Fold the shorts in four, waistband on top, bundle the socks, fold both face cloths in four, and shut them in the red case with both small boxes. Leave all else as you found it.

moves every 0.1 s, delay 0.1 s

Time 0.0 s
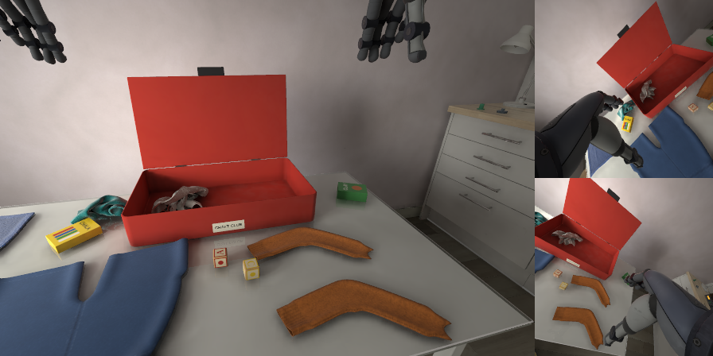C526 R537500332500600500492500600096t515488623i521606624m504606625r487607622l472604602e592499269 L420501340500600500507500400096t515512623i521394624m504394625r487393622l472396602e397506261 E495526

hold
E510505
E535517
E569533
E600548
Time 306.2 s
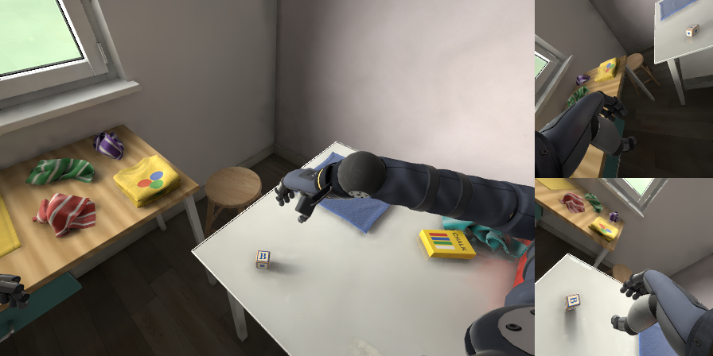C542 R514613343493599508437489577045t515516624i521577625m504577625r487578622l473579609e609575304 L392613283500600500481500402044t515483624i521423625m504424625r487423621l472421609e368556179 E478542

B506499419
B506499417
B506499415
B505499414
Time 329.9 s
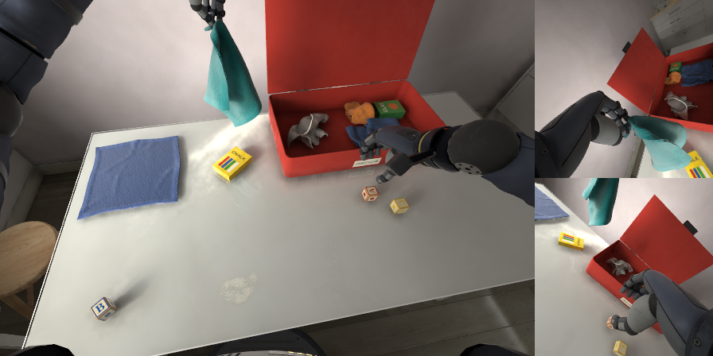C554 R557607332496599510470489595045t515516624i521577625m504577625r487578622l473579609e632570257 L470560394512598516441520422000t516456622i522440626m504447623r487448622l472446609e410549307 E500554

hold
hold
hold
hold
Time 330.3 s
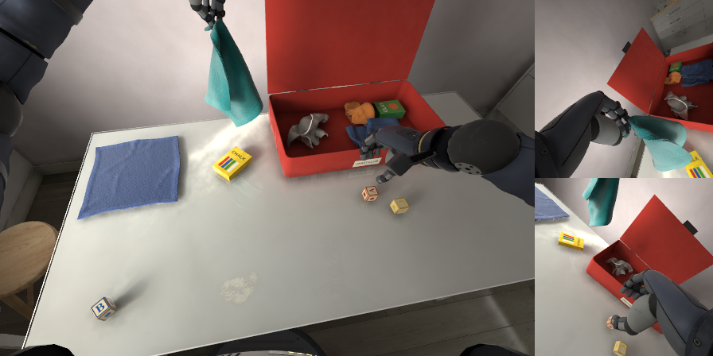C554 R557607332496599510470489595045t515516624i521577625m504577625r487578622l473579609e632570257 L470560394512598516441520422000t516456622i522440626m504447623r487448622l472446609e410549307 E500554

hold
hold
hold
hold
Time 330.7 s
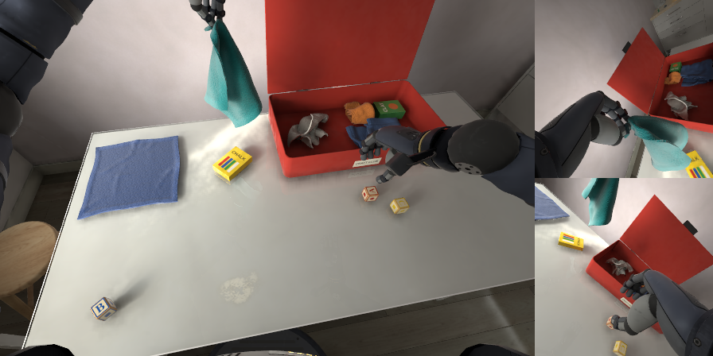C554 R557607332496599510470489595045t515516624i521577625m504577625r487578622l473579609e632570257 L470560394512598516441520422000t516456622i522440626m504447623r487448622l472446609e410549307 E500554

hold
hold
hold
hold
hold
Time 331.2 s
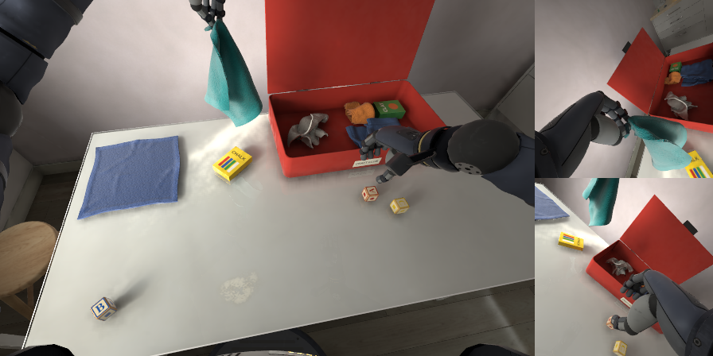C554 R557607332496599510470489595045t515516624i521577625m504577625r487578622l473579609e632570257 L470560394512598516441520422000t516456622i522440626m504447623r487448622l472446609e410549307 E500554

hold
Rt500501500r500499500
R499500500500501501500t500503500i500499500r500498500l500499500
R497500500500501503500t500508499i500496500m500498500
R495500501500502506500t500502500i500499500m500499500
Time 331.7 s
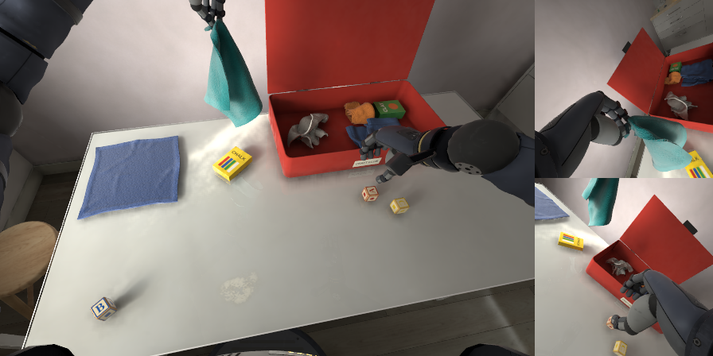C554 R557607332496599510470489595044t515517624i521577625m504577625r487577622l473579609e632571257 L470560394512598516441520422000t516456622i522440626m504447623r487448622l472446609e410549307 E500554

R494500502500503507500t500499500
R492500502500503509500i500501500
R490499503501504510500
R488499505501505512500
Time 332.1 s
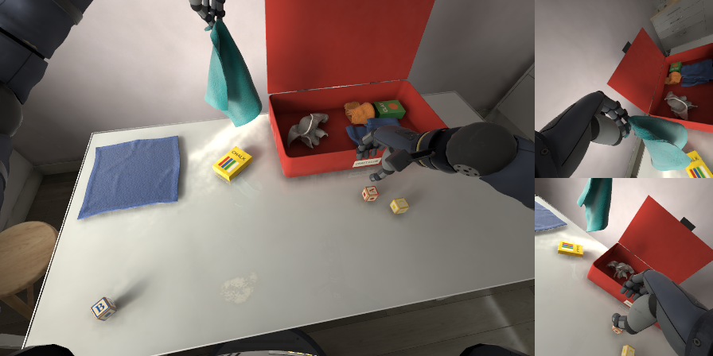C554 R554607333486598510475486596041t515519624i521575625m504575625r487576622l473579609e632571257 L470560394512598516441520422000t516456622i522440626m504447623r487448622l472446609e410549307 E500554

R485499506501505514500
R484499507501505515500
R482500507500506515500
R482500508500506514500
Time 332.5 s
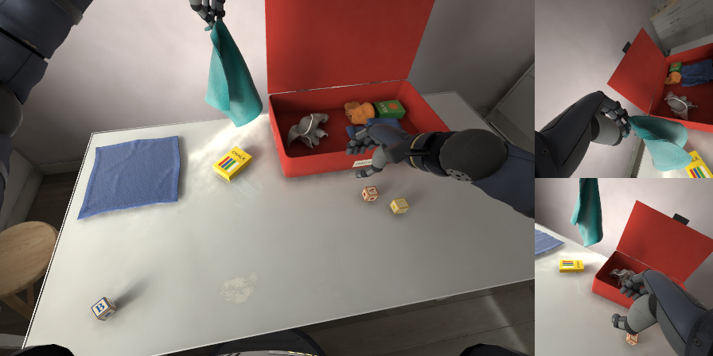C554 R548607335471595513484482597042t515519624i521575625m504575625r487576622l473579609e631575257 L470560394512598516441520422000t516456622i522440626m504447623r487448622l472446609e410549307 E500554

R481499509501506514500
R480499509501506515500
R479498510501505515500
R478499511501505515500
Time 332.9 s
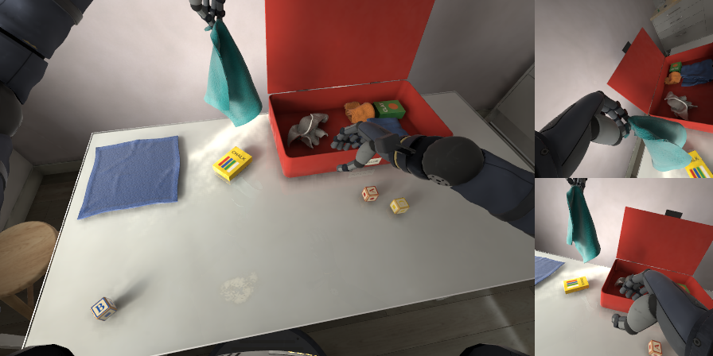C554 R540606339453586517496479598042t515519624i521575625m504575625r487576622l473579609e627583258 L470560394512598516441520422000t516456622i522440626m504447623r487448622l472446609e410549307 E500554

R478499511501506514500
R477499511501506514500
R476499512501506515500
R475499512501506515500
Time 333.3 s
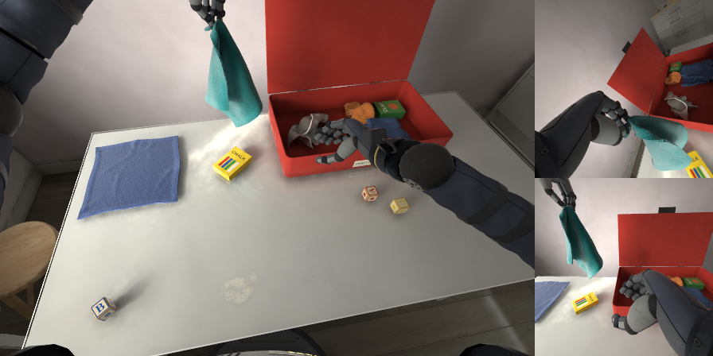C554 R528605345435572523510478597042t515519624i521575625m504575625r487576622l473579609e620594261 L470560394512598516441520422000t516456622i522440626m504447623r487448622l472446609e410549307 E500554

R476499513501506515500
R475499513500505514500e470527503
R474499513500505514500e467526503
R473498513501506515500e463528501
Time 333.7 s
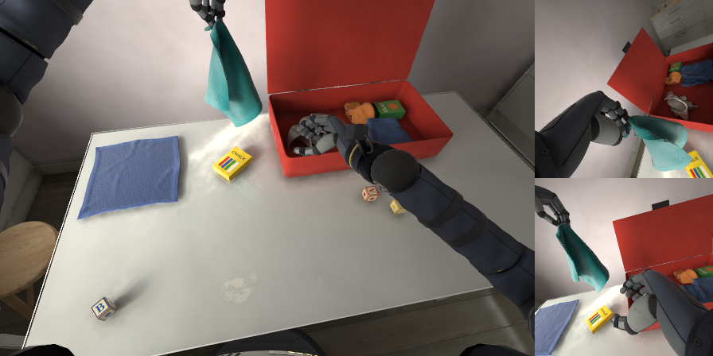C554 R517605350423557529522482596042t515519624i521575625m504575625r487576622l473579609e608607262 L470560394512598516441520422000t516456622i522440626m504447623r487448622l472446609e410549307 E500554

R472499513501506515500
R471498515501506514500
R469498517501506514500
R467497519501506515500
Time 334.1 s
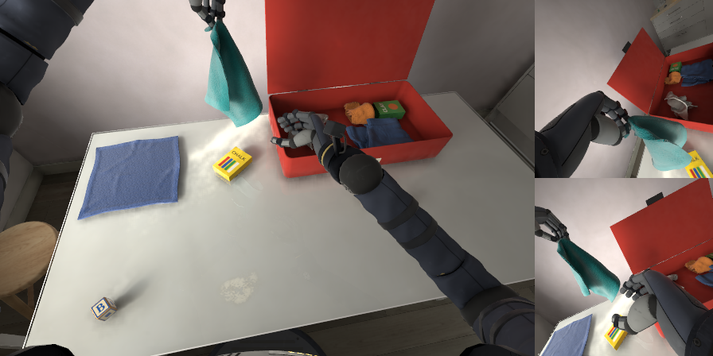C554 R505603357415539536534487593042t515519624i521575625m504575625r487576622l473579609e591618263 L470560394512598516441520422000t516456622i522440626m504447623r487448622l472446609e409549307 E500554

R467497520500506515500
R469497518500505513500
R472497516501505511500e454507501
R477497514501504509500e461503501
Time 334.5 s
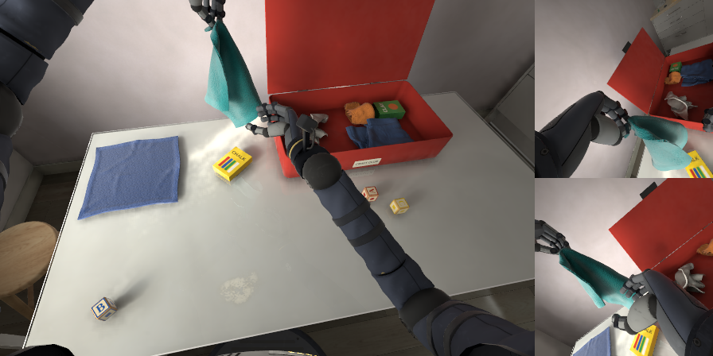C554 R491601365412520543543494590042t515519624i521575625m504575625r487576622l473579609e568626263 L470560394512598516441520422000t516456622i522440626m504447623r487448622l472446609e410549307 E500554

R481498512500503508500e466501500
R485498509500502506500e475500500
R489499506500502504500e484499501
Re493499501
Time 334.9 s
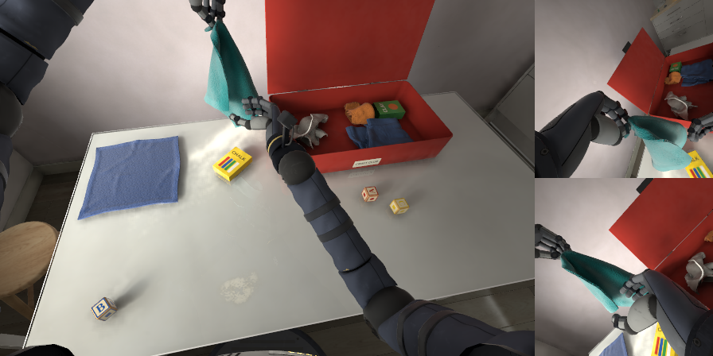C554 R483600370412510547547499588042t515519624i521575625m504575625r487576622l473579609e554626264 L470560394512598516441520422000t516456622i522440626m504447623r487448622l472446609e410549307 E500554

hold
hold
R500500500
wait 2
R499500500
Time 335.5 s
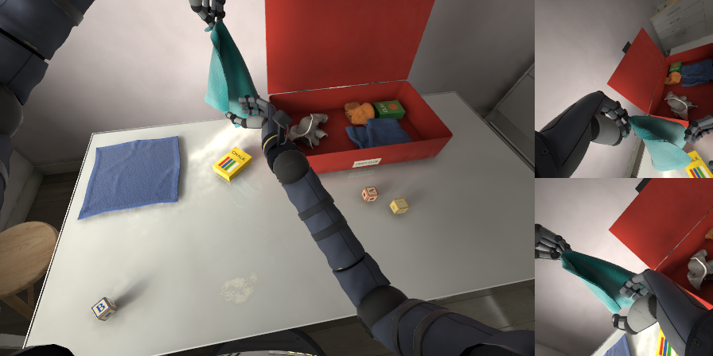C554 R481600371413508548548500588042t515519624i521575625m504575625r487576622l473579609e552626264 L470560394512598516441520422000t516456622i522440626m504447623r487448622l472446609e410549307 E500554

R498499501
R496499503
R493500505e497498506
R491501506500500501500e497497508
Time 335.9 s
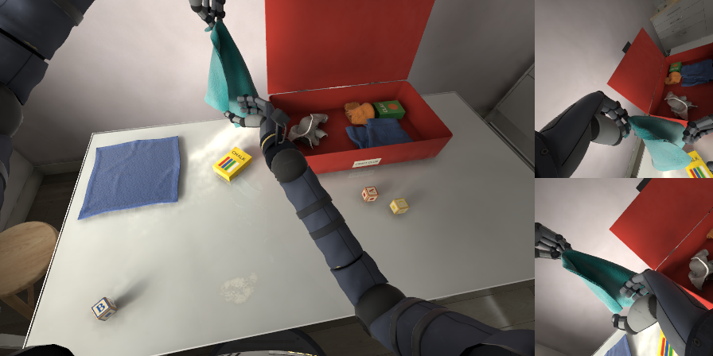C554 R480600372413508548548500588042t515519624i521575625m504575625r487576622l473579609e551626265 L470560394512598516441520422000t516456622i522440626m504447623r487448622l472446609e409549307 E500554

R489500506e496496508
R489499507e494495509
R489501507e494495509
R490501507e495495508
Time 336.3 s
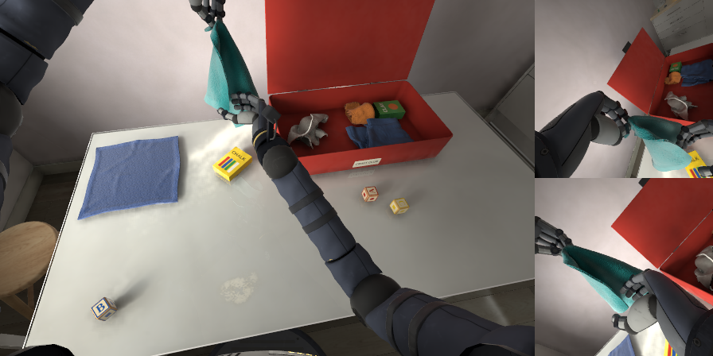C554 R475600375413508548548500588042t515519624i521575625m504575625r487576622l473579609e549624268 L470560394512598516441520422000t516456622i522440626m504447623r487448622l472446609e409549307 E500554

R491500505e496496507
R493500504e498497506
R495500503e500497506
Re501498504
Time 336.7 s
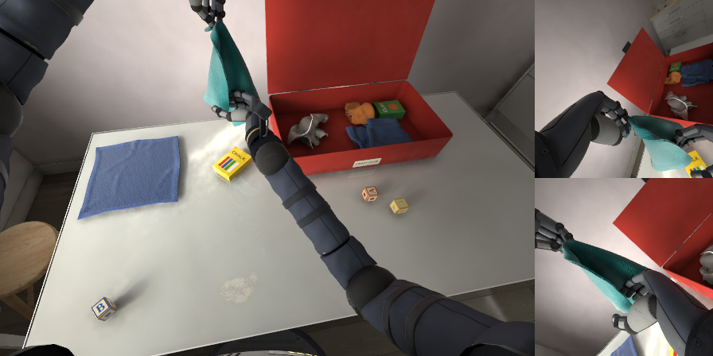C554 R472600378413508548548500588042t515519624i521575625m504575625r487576622l473579609e547622271 L470560394512598516441520422000t516456622i522440626m504447623r487448622l472446609e410549307 E500554

hold
hold
R500499500
hold
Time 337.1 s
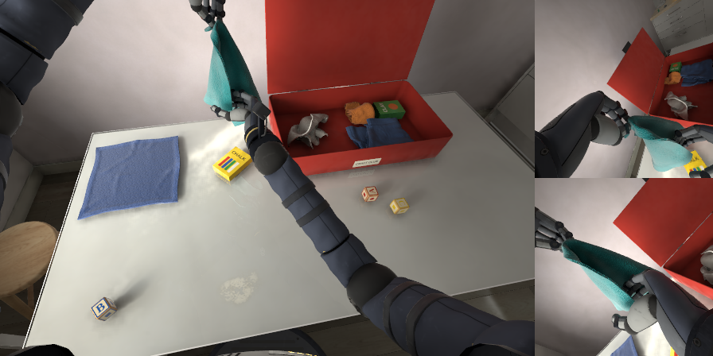C554 R471600378413508548548500588042t515519624i521575625m504575625r487576622l473579609e547622272 L470560394512598516441520422000t516456622i522440626m504447623r487448622l472446609e410549307 E500554

hold
Rt500502500i500498500m500498500r500497500l500498500
Rt500504500i500495500m500495500r500495500l500495500
Rr500495500
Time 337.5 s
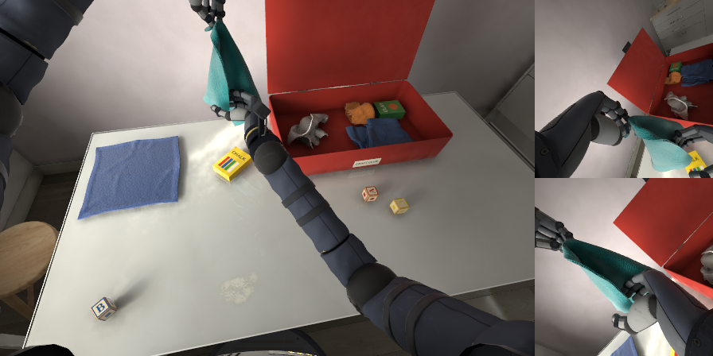C554 R471600378413508548548500588041t515519624i521575625m504575625r487575622l473578609e547622272 L470560394512598516441520422000t516456622i522440626m504447623r487448622l472446609e410549307 E500554

Rt500504500i500495500m500495500r500495500l500495500
Rt500503500i500496500m500495500r500495500l500495500
Rt500503500i500495500m500495500r500495500l500495500
Rt500503500i500495500m500495500r500495500l500495500
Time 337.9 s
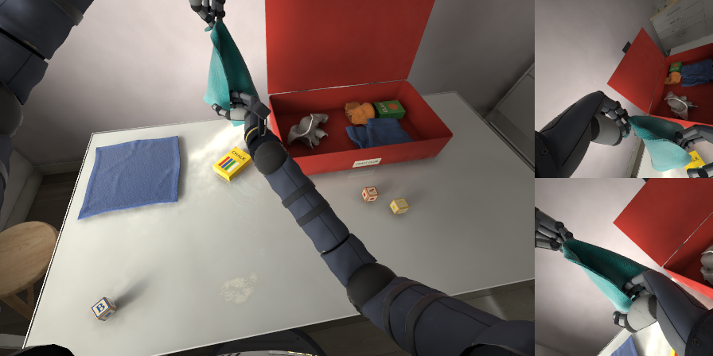C554 R471600378413508548548500588029t515524624i521568625m504568625r487567622l473571609e547622272 L470560394512598516441520422000t516456622i522440626m504447623r487448622l472446609e410549307 E500554

Rt500504500i500495500m500495500r500495500l500495500
Ri500495500m500495500r500495500l500495500
Rt500504500i500495500m500495500r500495500l500495500
Rt500504500i500495500m500495500r500494500l500495500
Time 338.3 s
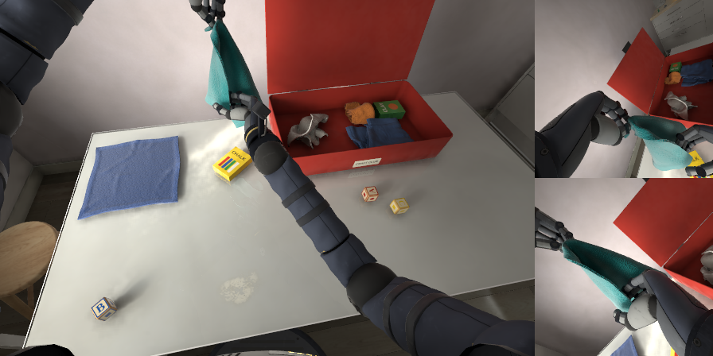C554 R471600378413508548548500588019t515528624i521562625m504561625r487561622l473564609e547622272 L470560394512598516441520422000t516456622i522440626m504447623r487448622l472446609e410549307 E500554

Rt499504500i500495500m500495500r500494500l500495500
Rt499504500i500495500m500495500r500494500l500495500
Rt500504500i500495500m500495500r500494500l500495500
Rt500504500i500495500m500495500r500494500l500495500
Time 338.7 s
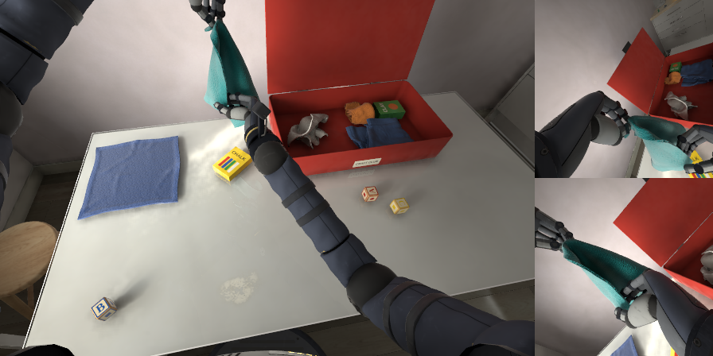C554 R471600378413508548548500588008t515533624i521556626m504555625r487554622l473558609e547622272 L470560394512598516441520422000t516456622i522440626m504447623r487448622l472446609e410549307 E500554

Rt500505500i500494500m500495500r500494500l500495500
Rt500505500i500494499m500495500l500495500
Rt500506500i500494499m500495500l500495500
hold
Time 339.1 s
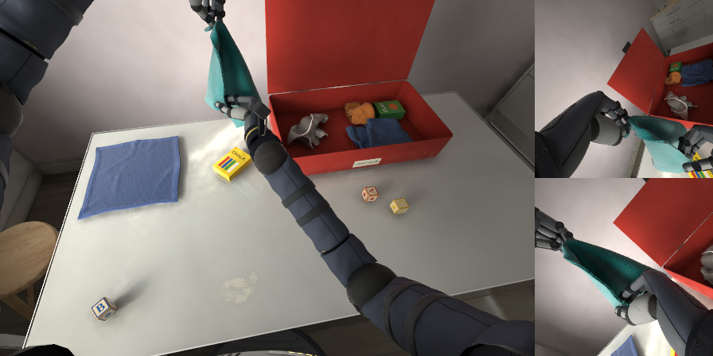C554 R471600378413508548548500588001t515535625i521551626m504551626r487548622l473553609e547622272 L470560394512598516441520422000t516456622i522440626m504447623r487448622l472446609e410549307 E500554

Rt501511497i499493498m501495498
Rt502521493i499489496m501492496
Rt503529488i498485493m501490494
hold
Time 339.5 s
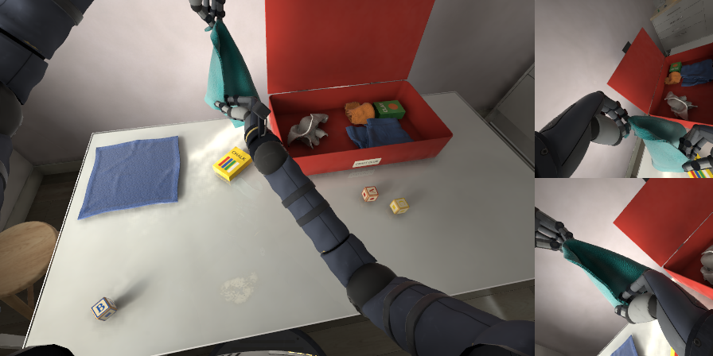C554 R471600378413508548548500588000t516536625i522550626m504550627r487547622l473549609e547622272 L470560394512598516441520422000t516456622i522440626m504447623r487448622l472446609e410549307 E500554

hold
Rm501493496
hold
hold
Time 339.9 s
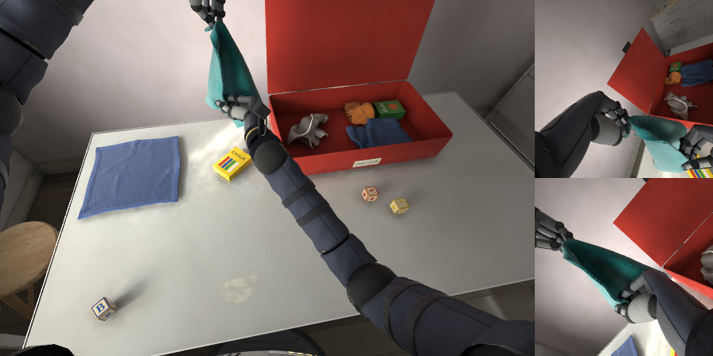C554 R471600378413508548548500588000t517538625i523550626m503548625r487547622l473549609e547622272 L470560394512598516441520422000t516456622i522440626m504447623r487448622l472446609e410549307 E500554

hold
hold
hold
hold
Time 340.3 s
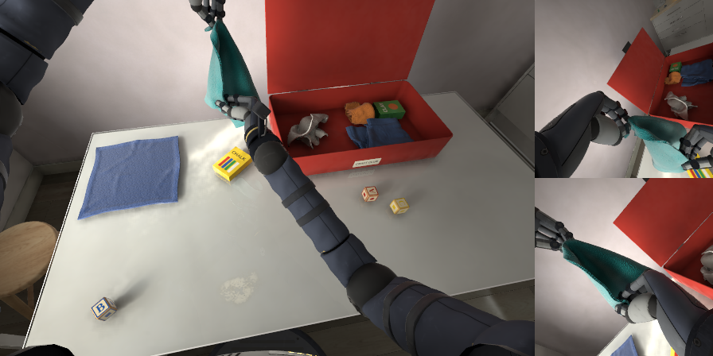C554 R471600378413508548548500588000t517538625i523550626m503548625r487547622l473549609e547622272 L470560394512598516441520422000t516456622i522440626m504447623r487448622l472446609e410549307 E500554

hold
hold
hold
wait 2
R502500499500500499500 L500500498
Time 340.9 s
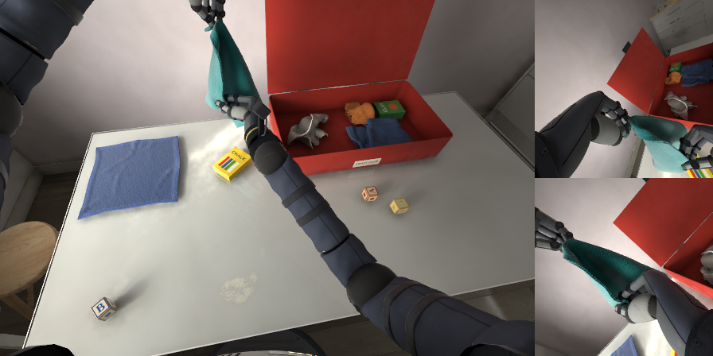C554 R471600378413508548548500588000t517538625i523550626m503548625r487547622l473549609e547622272 L470560394512598516441520422000t516456622i522440626m504447623r487448622l472446609e410549307 E500554

R504501497500499498500e513498505 L499500497500499499500
R506501496500498496500e521497508 L499501495
R508501495500498495500e525496509 L499502494499499499500
R510502493500497494500 L498504493499498499500
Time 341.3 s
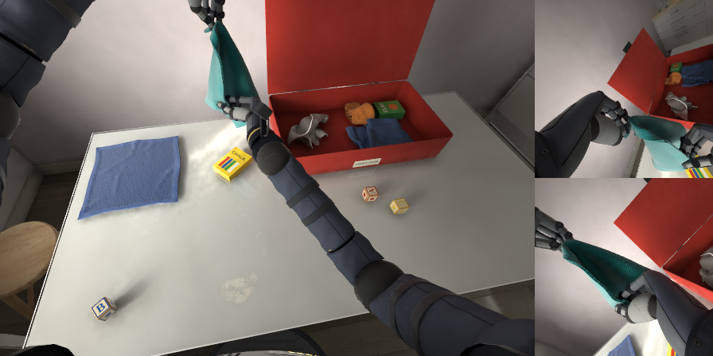C554 R472601377412509547547499588000t517538625i523550626m503548625r487547622l473549609e552621274 L470560393512598516442520421000t516456622i522440626m504447623r487448622l472446609e408550307 E500554

R512502492499496493500 L497504491499497499500
R513502491499496491500 L498505489498497499500
R514502490499496490500 L497505488498497499500
R515502490499495490500 L498506487498497499500
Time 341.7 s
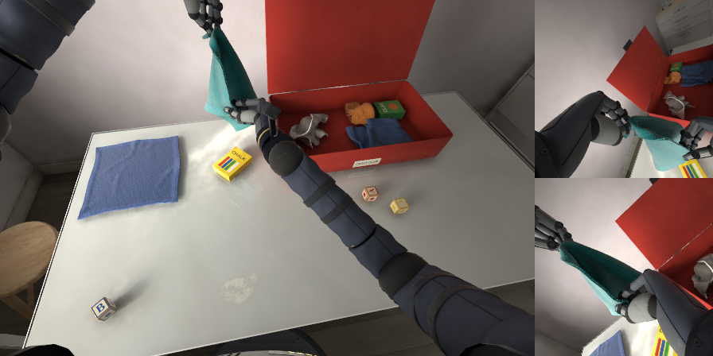C554 R478602373412520543543495590000t517538625i523550626m503548625r487547622l473549609e564619277 L469562389513598515445519419000t516456622i522440626m504447623r487448622l472446609e405551305 E500554

R516502490499495490500 L498507487498497499500
R515500490499495490500 L498507487498497499500
R514500489499495489500 L497507487498497499500
R514499490499495489500 L498507486498497498500
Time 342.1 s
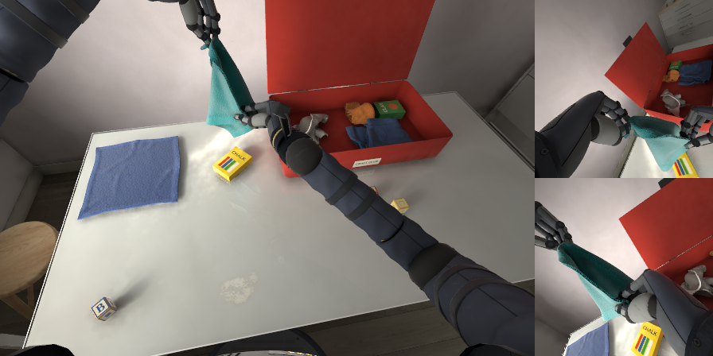C554 R484603369413533536535491593000t517538625i523550626m503548625r487547622l473549609e577614280 L468565384514598513449518416000t516456622i522440626m504447623r487448622l472446609e400553302 E500554

R514499490499495490500 L498508486498497498500
R514498491499495490500 L498508487498497499500
R515498491499495490500 L498509487498496499500
R514499491499495490500 L499510486498497499500
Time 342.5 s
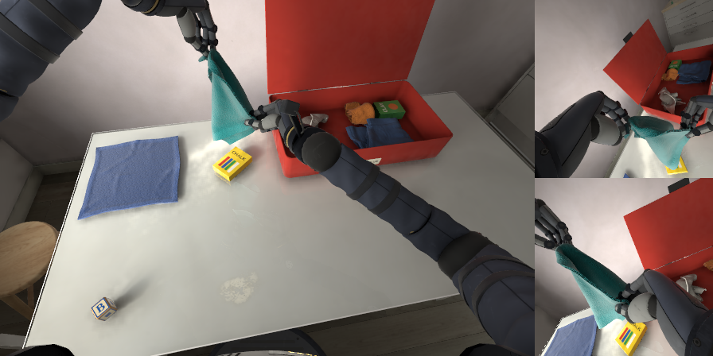C554 R490603365417547530527487595000t517539625i523551626m503548625r487547622l473549609e587607283 L467569378516598511454517413000t516456622i522440626m504447623r487448622l472446609e396556299 E500554

R513499491499495490500 L498510486498497499500
R512498491499495489500 L499510486498497499500
R513498491499495489500 L499510485498497498500
R512498491499495490500 L500510485498497498500
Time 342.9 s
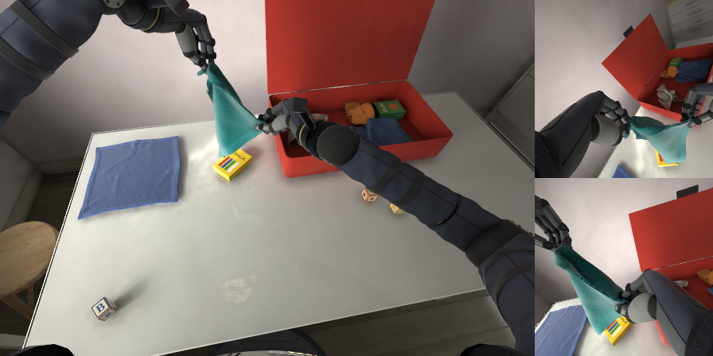C554 R496603361423560524518485597000t517539625i523551626m503548625r487547622l473549609e596600285 L467573372517598509459515410000t516456622i522440626m504447623r487448622l472446609e392558296 E500554

R512498491499495490500 L501511486498496499500e491502492
R512497491499495490500i496484493 L501511486498496499500
R512497492499495490500t501524490 L501511485499497499500
R511497492499495490500 L500512485498497499500
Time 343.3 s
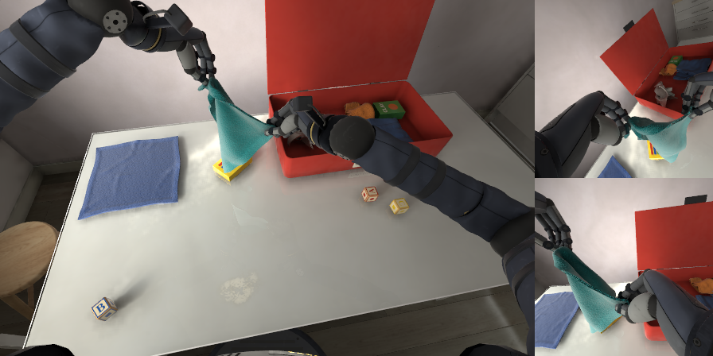C554 R502603356432571518509484598000t517539624i524551626m503547625r487547622l473549609e602593286 L467578366518598507464514408000t516456622i522440626m504447623r487448622l472446609e389560293 E500554

R510496492499495490500i493486494 L501512485498497499500
R510496492499495489500 L501512485498497499500
R509496491499495489500 L501513485498497499500
R509496491499495490500i497484493 L502513485498497499500
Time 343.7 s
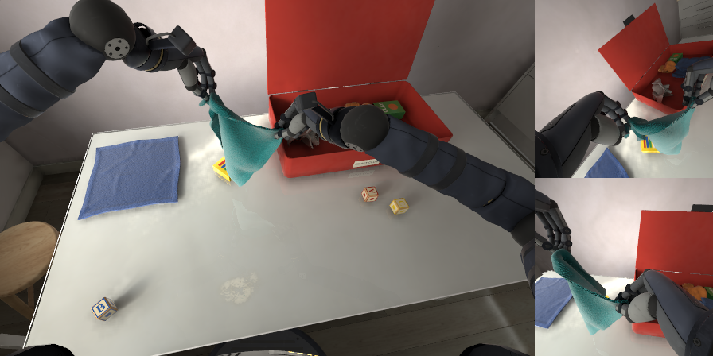C554 R507602353442581512499485599000t516540624i522551626m504546624r487547622l473549609e606586287 L467583360520598506468512406000t516456622i522440626m504447623r487448622l472446609e386562290 E500554

R508495492499495490500 L502512485498497498500
R508495492499496490500 L503512485498497498500
R508496492499496490500 L503512484498497499500
R507496492499495490500 L504514484498496499500
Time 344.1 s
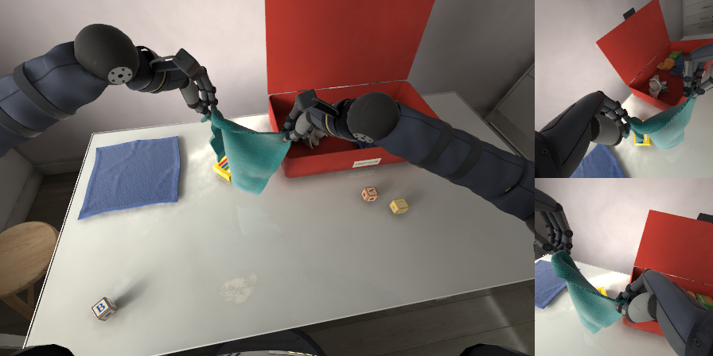C554 R511601349454589508491487599000t515540624i522551626m503546625r487547622l473549609e608580289 L468588353522598504473510404000t515456622i522440626m504447623r487448622l472446609e384565287 E500554

R507495492499495490500 L505513485499496499500
R506496493499496490500 L504512486499497499500
R505497494499496491500 L504511488498498499500
R503497495499497493500 L503509490498498499500
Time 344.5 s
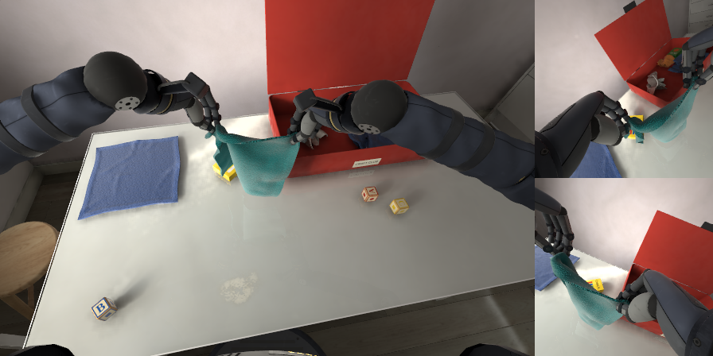C554 R514599346467594504483490598000t515540624i522551626m503546625r487547622l473549609e608576291 L470594347523597504478509403000t515456622i522440626m504447623r487448622l472446609e383568285 E500554

R503497496499497495500 L503507492
R502497497500498496500 L503505494500499500500
R502498497500499497500 L502504495500499500500
hold
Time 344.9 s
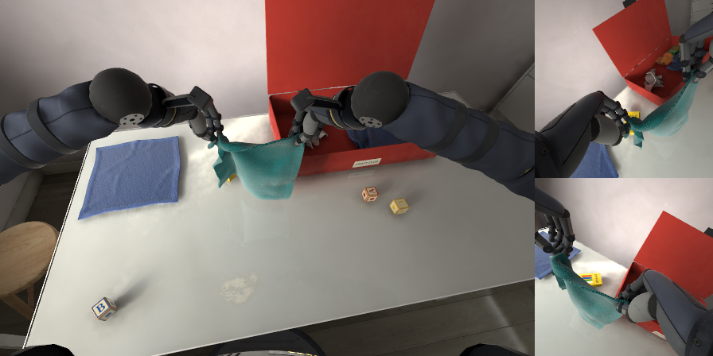C554 R516598344475597502478492597000t515541624i522551626m503546625r487547622l473549609e608573292 L471597343524597503481507402000t515456622i522440626m504447623r487448622l472446609e383570284 E500554

L500501499
hold
hold
hold
